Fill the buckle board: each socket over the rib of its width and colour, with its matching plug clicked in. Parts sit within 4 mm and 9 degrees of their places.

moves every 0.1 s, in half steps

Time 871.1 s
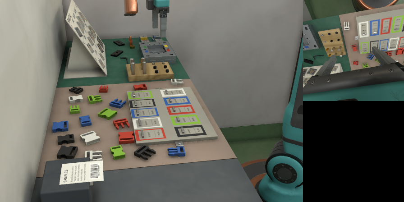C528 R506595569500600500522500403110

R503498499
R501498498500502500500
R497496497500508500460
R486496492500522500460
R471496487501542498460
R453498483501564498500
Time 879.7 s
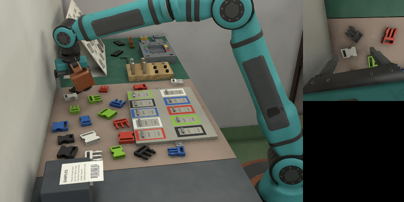C528 R425645549495599513594500535096

R501508498
R500520500
R500530500498498499500
R503530499
R503524499
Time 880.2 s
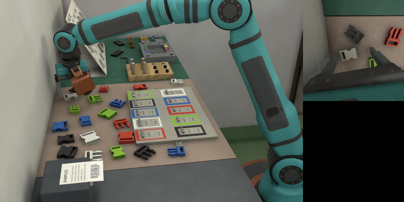C528 R425650549496599512593500536096

hold
R501502498501500503460
R501498498499500502460
R503496499500500500460
R503498499500500500468
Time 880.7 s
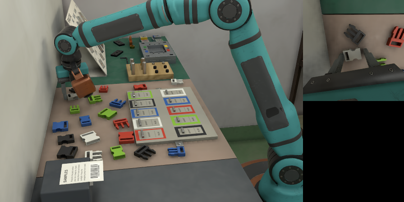C528 R425652549495599512593500537053

hold
hold
R503496499
R503486499
R503472499
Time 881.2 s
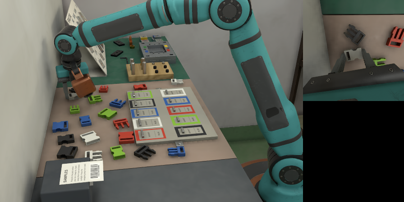C528 R425651549495599512593500537048

R507446499
R516430498500502500500
R539434500500504500500
R565454501500506500500
R600478503500508500500
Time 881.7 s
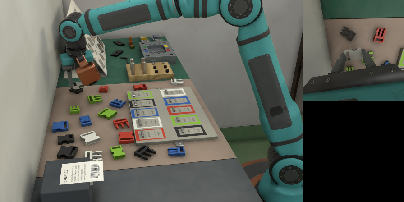C528 R433640550495599512594500534048

R624488502500510500500
R643494502500510500500
R651496504500510500500
R654498503501510498500
R654498503501510498500
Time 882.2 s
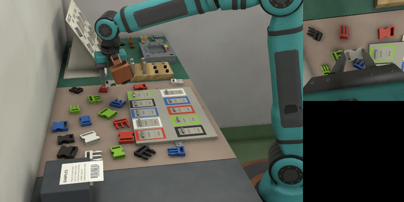C528 R464639551496599513596501527048

R655498501501510498500
R655496501501510498500
R656496504500510500500
R651496504500510500500
R645498503498510499500
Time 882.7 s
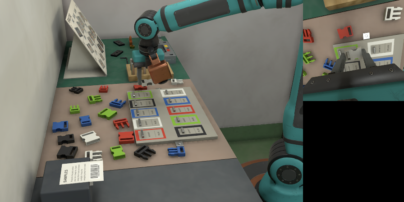C528 R498639552496599513598501520048

R631500501499510497500
R605508501501508498500
R576518501501506498500
R543526502
R522526501
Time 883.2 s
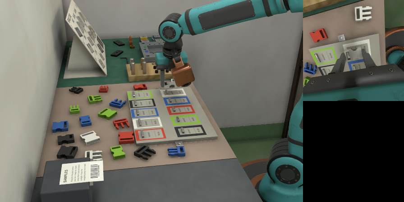C528 R517643553498599513599500515048

R506520501500502500500
R503510499
hold
hold
hold
R502500501500498500500
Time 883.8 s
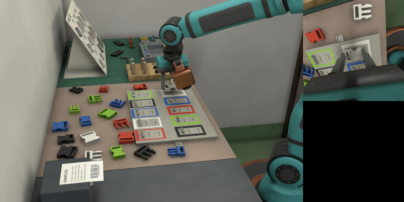C528 R517645553498599513599500514048

R501506498
R501514498501498498500
R501518498
R503516499500498500500
hold
